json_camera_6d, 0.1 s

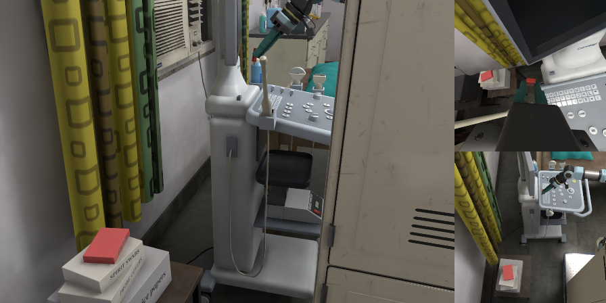R 98 -307 1218, -63 68 38, 46 -7 88, 17. Camera 851, -1 -91 -42
{"arm": {"position": [0.098, -0.307, 1.218], "rotation": [-0.622, -0.734, 0.271, 0.463, -0.065, 0.884], "gripper": 0.017}}

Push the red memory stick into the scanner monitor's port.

{"arm": {"position": [0.103, -0.301, 1.259], "rotation": [-0.702, -0.697, 0.147, 0.395, -0.208, 0.895], "gripper": 0.000}}
